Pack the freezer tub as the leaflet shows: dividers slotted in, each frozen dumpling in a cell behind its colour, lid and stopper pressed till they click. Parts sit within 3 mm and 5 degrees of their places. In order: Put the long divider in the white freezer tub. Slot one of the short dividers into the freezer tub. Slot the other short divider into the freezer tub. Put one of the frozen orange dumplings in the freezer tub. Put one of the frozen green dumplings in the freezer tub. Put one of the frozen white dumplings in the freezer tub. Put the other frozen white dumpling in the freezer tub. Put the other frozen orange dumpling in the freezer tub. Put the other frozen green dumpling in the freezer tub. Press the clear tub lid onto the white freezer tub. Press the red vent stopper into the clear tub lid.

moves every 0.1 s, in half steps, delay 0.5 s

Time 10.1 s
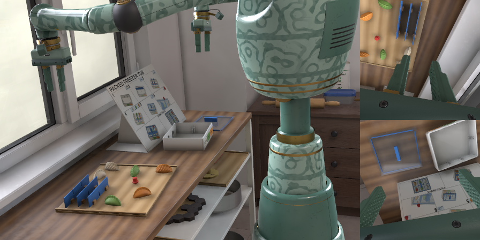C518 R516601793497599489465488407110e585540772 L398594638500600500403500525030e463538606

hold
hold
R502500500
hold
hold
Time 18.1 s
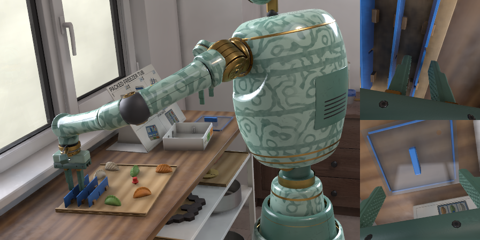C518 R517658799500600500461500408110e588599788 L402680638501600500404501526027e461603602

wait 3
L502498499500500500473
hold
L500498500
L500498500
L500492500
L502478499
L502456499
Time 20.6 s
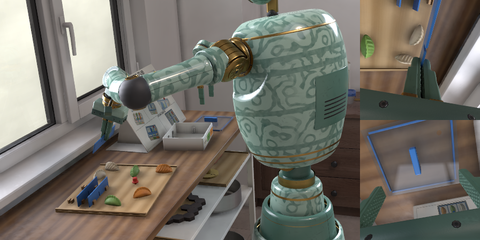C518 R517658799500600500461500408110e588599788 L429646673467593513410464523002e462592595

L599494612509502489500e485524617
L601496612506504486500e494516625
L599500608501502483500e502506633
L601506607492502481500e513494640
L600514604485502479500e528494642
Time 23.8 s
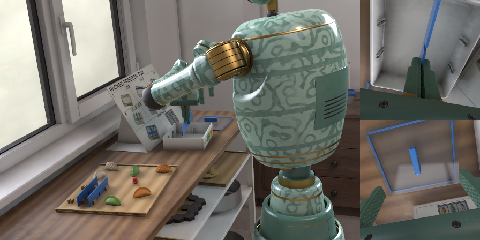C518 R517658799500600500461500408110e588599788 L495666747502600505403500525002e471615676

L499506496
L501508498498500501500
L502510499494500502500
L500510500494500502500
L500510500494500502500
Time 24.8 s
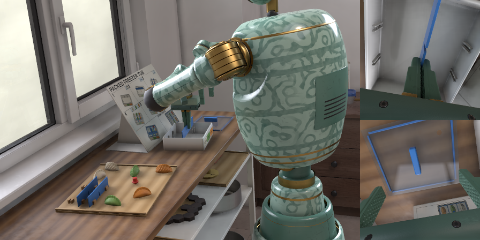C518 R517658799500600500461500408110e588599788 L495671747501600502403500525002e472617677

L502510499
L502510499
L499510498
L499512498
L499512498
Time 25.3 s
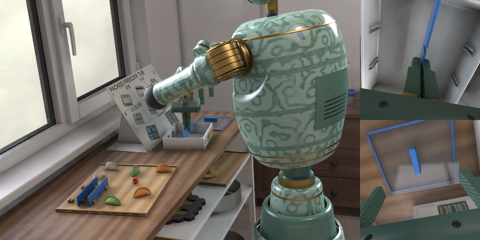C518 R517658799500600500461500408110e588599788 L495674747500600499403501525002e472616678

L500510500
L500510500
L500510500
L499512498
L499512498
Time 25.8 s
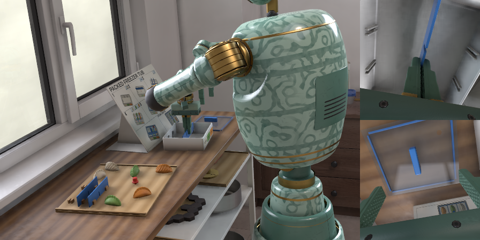C518 R517658799500600500461500408110e589599788 L495677747500600499403500525002e473617678

L499510498
L499508498
L500500500500500500500
hold
hold
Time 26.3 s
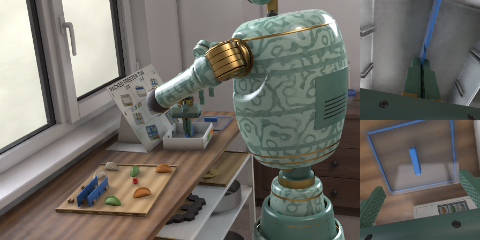C518 R517658799500600500461500408110e588599788 L495680747500600499403501526002e474619677

hold
hold
hold
L500500500500500500526
hold
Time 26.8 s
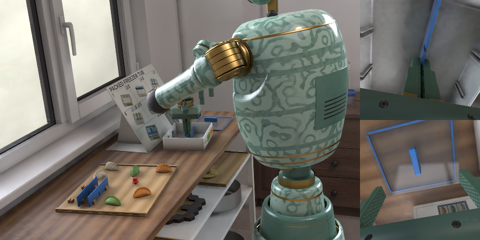C518 R517658799500600500461500408110e588599788 L495680747501600500403501525002e474619677

hold
L501498498
hold
L501488498
L502474499
L500450500501500502500
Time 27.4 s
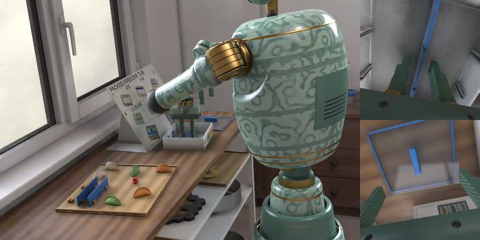C518 R517658799500600500461500408110e588599788 L494680747501600500403501525028e474619677

L499426496
L483418480507500504500
L465428458516500510500
L441452430524500516500
L422478407529500520500
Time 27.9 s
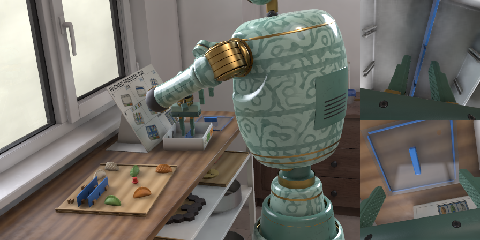C518 R517658799500600500461500408110e588599788 L495675747500600500403500525028e472616678

L408492390528500523500
L406496382521500521500
L407496380512500517500
L409498379500498515500
L411498377488496510500
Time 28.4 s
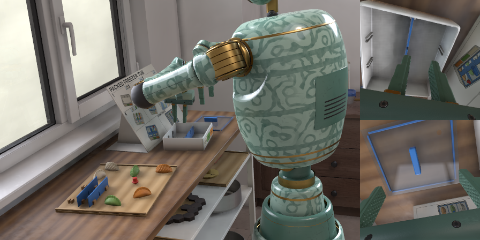C518 R517658799500600500461500408110e588599788 L483660733489598517404485524028e459610658

L409500373478496504500
L413500372470496499500
L412500368462496493500
L414498367454496487500
L418498366449494484500
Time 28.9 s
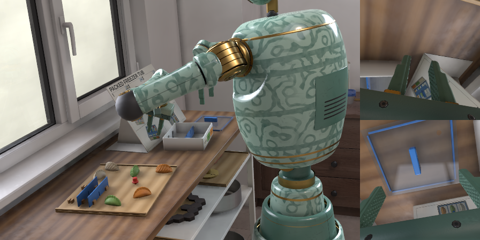C518 R517658799500600500461500408110e589599788 L459659702475594523407470522028e455604618

L418496366451494483500
L416496369459494487500
L415496371467496493500
L414496375474498495500
L425506391481498499500
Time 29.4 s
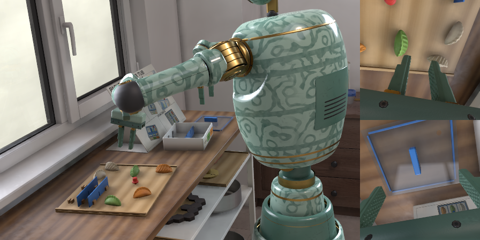C518 R517658799500600500461500408110e589599788 L436659667482598489405486527028e458593602

L441522413486500502500
L462532444
L482534476
L495524497499500502500e495502510
hold
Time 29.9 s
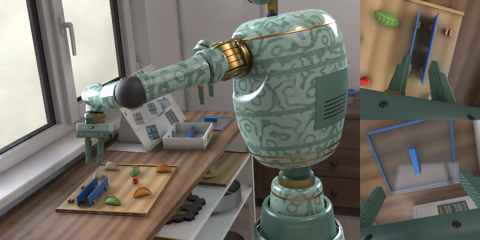C518 R517658799500600500461500408110e589599788 L414659634490592463403500526028e460589598

L500500500
hold
hold
hold
L501514502
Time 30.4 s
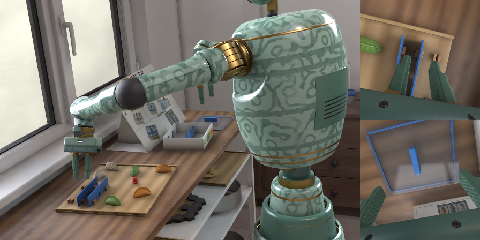C518 R517658799500600500461500408110e588599788 L409665627489591459403500526028e460590598

L499532502
L499550502499500498500
L501556502
L501550502
L500538500
L500520500
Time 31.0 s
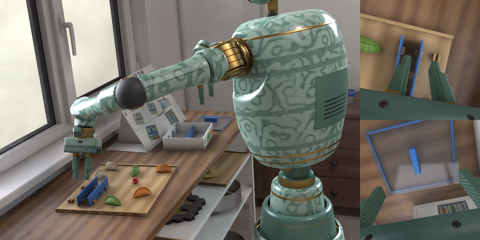C518 R517658799500600500461500408110e588599788 L409667627489591459403500526028e460591599

L502506499
hold
hold
L500498500500500500472
hold
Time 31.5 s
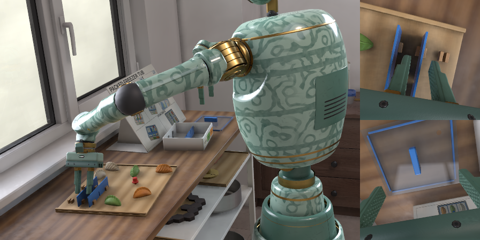C518 R517658799500600500461500408110e588599788 L409680628490591459403501526028e459596603

hold
hold
L502498499
L502486499
L499470498
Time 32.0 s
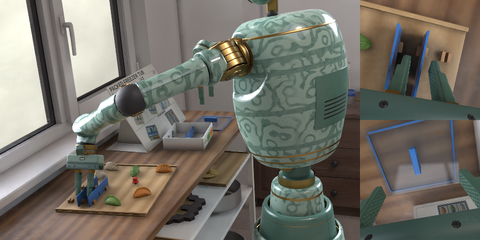C518 R517658799500600500461500408110e588599788 L409680628490591459403501526003e459596603

L499446498
L502424499
L503412503
L507412508499504498500
L520422525501512498500
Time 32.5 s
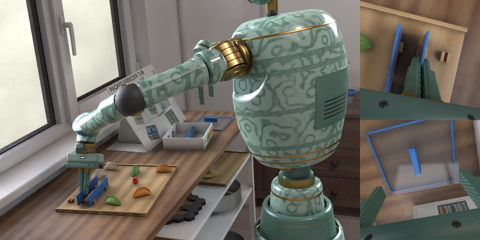C518 R517658799500600500461500408110e588599788 L408677628489591459403500526002e459595602

L536436550503518495500
L556460581506530492500
L571484604508540491500
L579496618508546491500
L583498621508546491500
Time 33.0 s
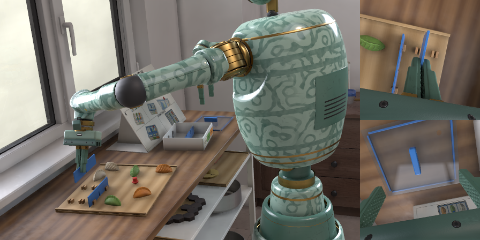C518 R517658799500600500461500408110e588599788 L410656630488591460405501530002e461588597

L583498623506548492500
L583498621507548494500e475514570
L583498623507548496500e476512578
L584498621506548498500e478514588
L584498621504548499500e481504602
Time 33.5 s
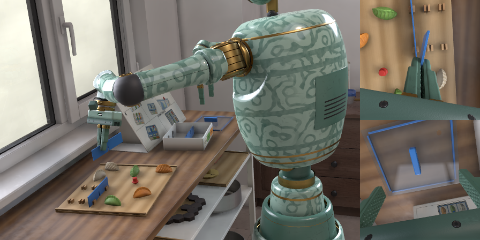C518 R517658799500600500461500408110e588599788 L428650657482594471421504561002e458589603

L584498621504548499500e485488611
L583496621504548501500e493476617
L583496621505548503500e503478620
L583496621503548503500e515476625
L582496619502548506500e527482625
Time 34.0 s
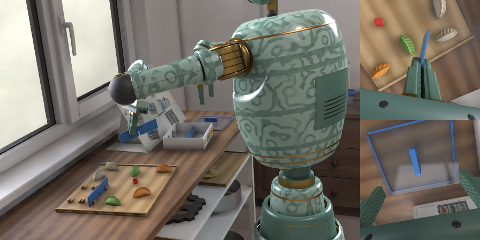C518 R517658799500600500461500408110e588599788 L449650689475595485454502589002e451592626

L581494618502546508500e536476621
L577498610502542508500e544478612
L563508592502536506500
L548520569501528504500
L527526540501516502500e524508537
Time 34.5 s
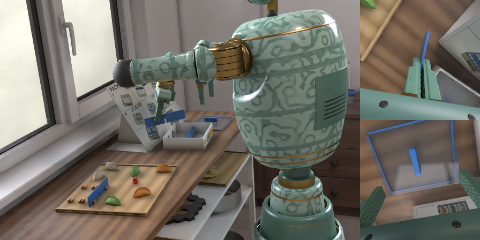C518 R517658799500600500461500408110e588599788 L471649720468595499496500600002e453586658

L512528517501508502500e515500521
L504516505e504498505
L502506499e501500502
hold
hold
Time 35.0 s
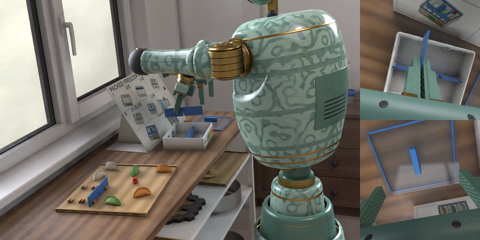C518 R517658799500600500461500408110e588599788 L485652741464593508524501597002e463585679

hold
L501508498
L501522496
L499538496
L499546498e505522503
L501542498e506512507
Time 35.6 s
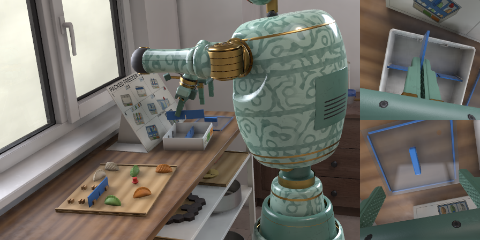C518 R517658799500600500461500408110e589599788 L485655742464593509526501597002e464584680

L501528498e503504503
L501514498
hold
hold
hold
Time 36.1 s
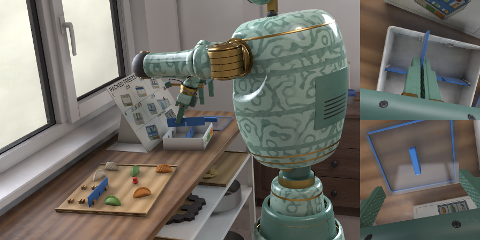C518 R517658799500600500461500408110e588599788 L485664741464593509526501597002e465589681

L500500500
L500504500501498502500
L502508499
L502510499
L498510501
L494508502
L494506502
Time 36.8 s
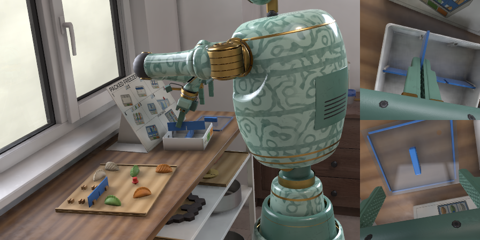C518 R517658799500600500461500408110e588599788 L485666741464593509526501597002e465590681

L498506499
L499506498
L500508500501500504500
L502508499502500506500
L502508499502500506500e507496508
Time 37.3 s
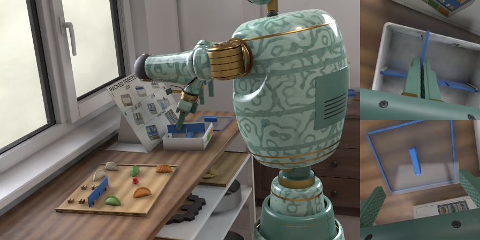C518 R517658799500600500461500408110e588599788 L485669742463592509525501597002e466591682

L502508499502500506500e507492510
L502508499e508492512
L502508499e504496507
L500510500
L500510500
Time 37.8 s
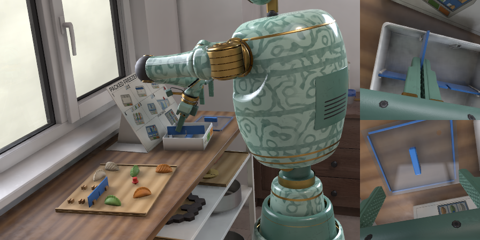C518 R517658799500600500461500408110e589599788 L485671741461591509525501597002e467592683

L499510498
L499510498
L499512498
L502512499
L502510499
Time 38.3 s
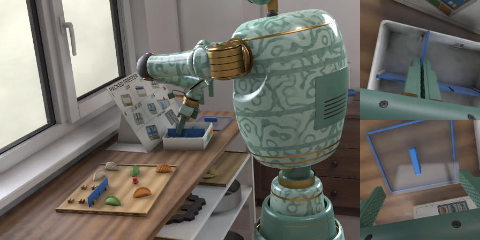C518 R517658799500600500461500408110e588599788 L485674742459591510525501597002e468592684

L500510500
L500510500
L500510500
L500510500
L500512500
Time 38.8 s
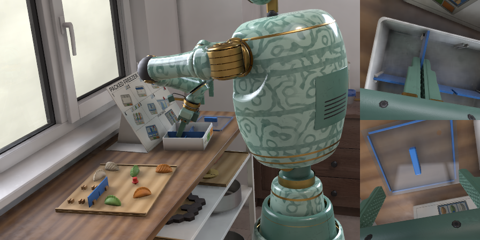C518 R517658799500600500461500408110e588599788 L485677741459591510525501597002e468594685

L499512498
L499508498
L500500500
hold
hold
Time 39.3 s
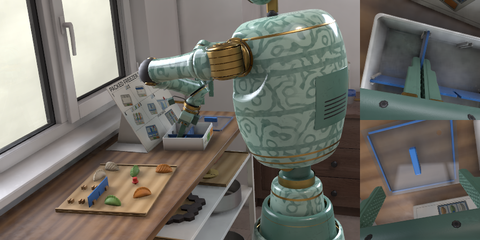C518 R517658799500600500461500408110e589599788 L485680742459591510525501597002e469596685

hold
hold
hold
L499500498500500500526
hold
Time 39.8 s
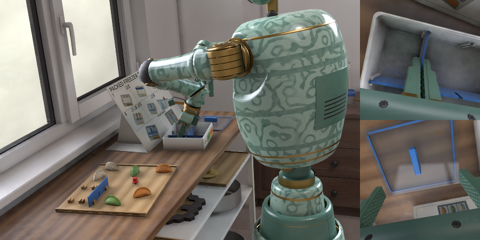C518 R517658799500600500461500408110e588599788 L485680742459591510525501597002e469596685

hold
L502498499
L502492499
L502480499
L499462498
L499438496
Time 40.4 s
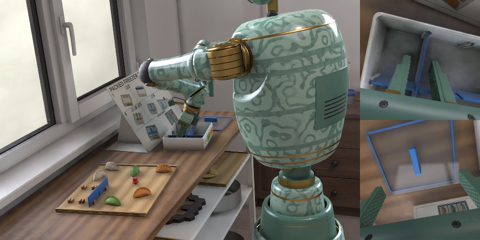C518 R517658799500600500461500408110e588599788 L485680741459591510525501597028e469596685

L494424487502494499500
L483424470501488498500
L466440441500478494500
L448466409502466491500
L435486388503458489500
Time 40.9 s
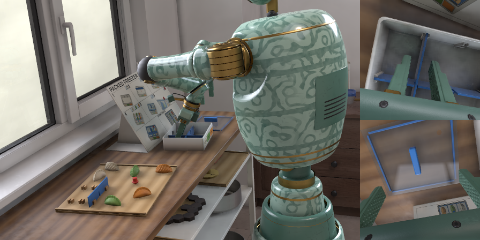C518 R517658799500600500461500408110e588599788 L485673741459591510525500597028e467591684

L430496377501454489500
L428498373499452490500
L430498371500450492500
L430498371498448494500e484492371
L428500371496450495500
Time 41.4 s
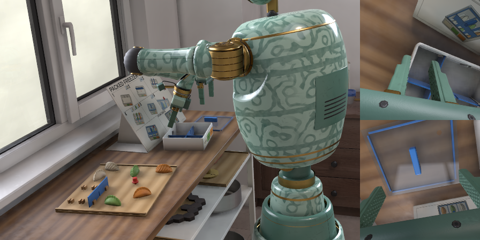C518 R517658799500600500461500408110e588599788 L474660723463593503502497600028e456583666

L428498371496450495500
L427498369495450497500
L427498369494450500500
L428498371494450502500
L428496371492450502500
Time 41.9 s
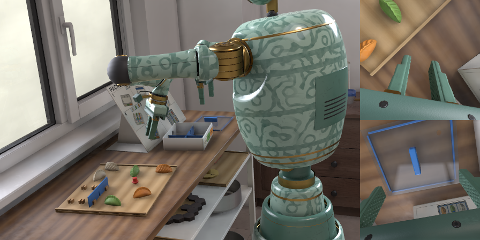C518 R517658799500600500461500408110e589599788 L456659691471595489459498591028e450582632

L428496371491450505500
L430496373491452505500
L431496375492454507500
L437504389490458507500
L451520413492466507500
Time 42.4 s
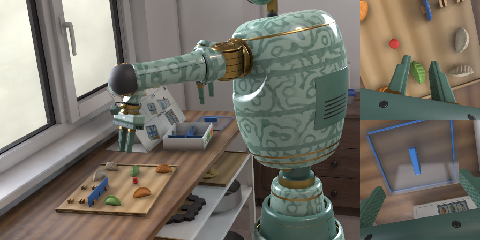C518 R517658799500600500461500408110e589599788 L437658657481595475423502564028e457583603

L468532441493478504500
L484534467
L495526489499496502500
hold
hold
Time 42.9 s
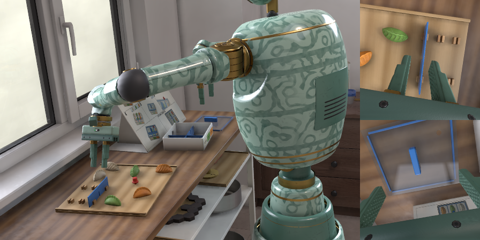C518 R517658799500600500461500408110e589599788 L421660629489592462405501530028e463584592

hold
L499516498
L498534499498502501500e490500516
L496550499e485502525
L496556501
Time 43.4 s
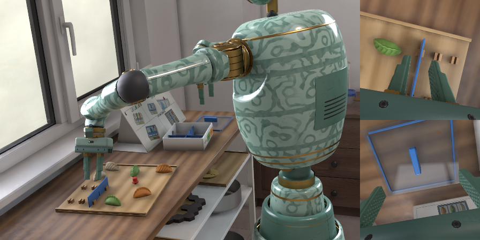C518 R517658799500600500461500408110e589599788 L418665625490591460403500525028e463585593

L500552500
L500538500
L500520500
hold
hold
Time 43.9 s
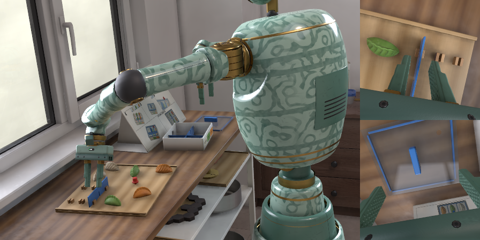C518 R517658799500600500461500408110e588599788 L418675625489591459404500526028e460585598

hold
L502500499501500502472
hold
hold
hold
L500492500
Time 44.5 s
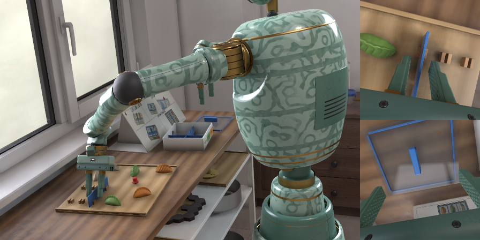C518 R517658799500600500461500408110e589599788 L418680625489591460404500526028e459587600

L500480500
L500458500
L502436499
L502420499
L502412501499500498500
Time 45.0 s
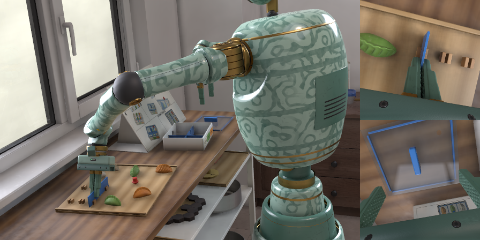C518 R517658799500600500461500408110e589599788 L418680625489591460404500526002e459587600

L510414514499506498500
L521424535501512496500
L537444566505522494500
L554472596508532493500
L565488618512540492500
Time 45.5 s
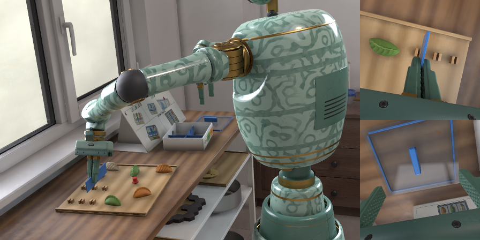C518 R517658799500600500461500408110e588599788 L418663625488591460404499527002e463584593

L570490627517542493500e473488544
L570488629522544497500e477486540
L570484629530546501500
L568484630533548505500
L569482632533548507500
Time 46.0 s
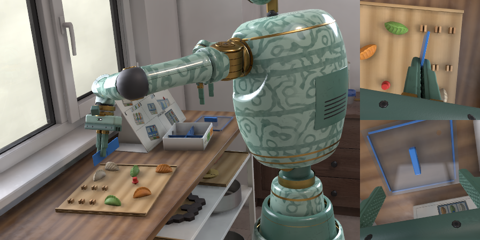C518 R517658799500600500461500408110e588599788 L428651645484594469412501548002e461582595

L571484633525546507500
L572490629515544508500e472488600
L574498628500544508500
L573506624488542508500
L572512622479540506500
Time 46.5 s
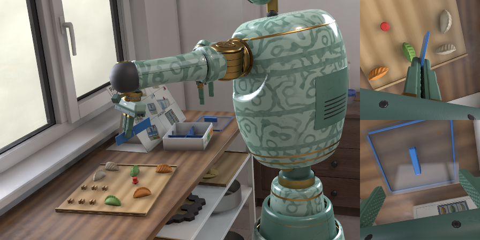C518 R517658799500600500461500408110e588599788 L446647679474597501440484578002e455580607

L571512618477540507500
L574510620477540507500
L574508620481540506500
L571504619487540506500e565492633
L568502615493540506500
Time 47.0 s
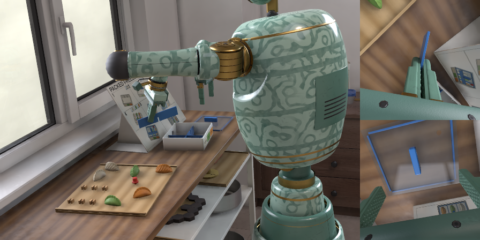C518 R517658799500600500461500408110e588599788 L464647712471595508474484595002e450577643

L560504601498536507500
L548516584500530506500
L531524555501520504500
L514528527501510502500
L505522509
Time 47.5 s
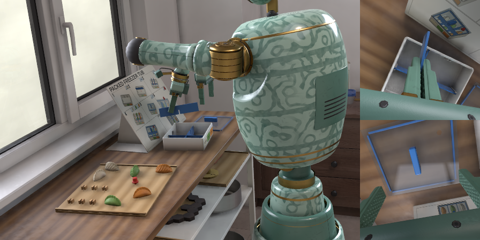C518 R517658799500600500461500408110e588599788 L482649743467594504510500599002e465575681

L501512502
hold
hold
hold
hold
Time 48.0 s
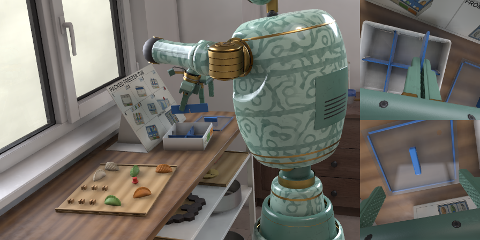C518 R517658799500600500461500408110e588599788 L490655756464593508526501597002e474580692

hold
L501498498
L501498496
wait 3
L498510501
L497522503502500501500
L497536503
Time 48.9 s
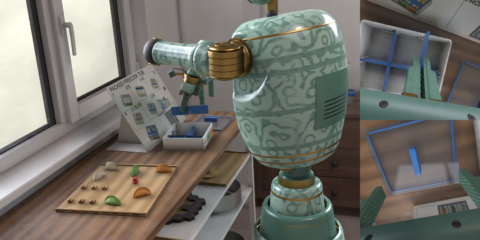C518 R517658799500600500461500408110e588599788 L490655755464593508526501597002e474580692

L499546502
L498540501501500502500
L500528500
L502514499
hold
hold
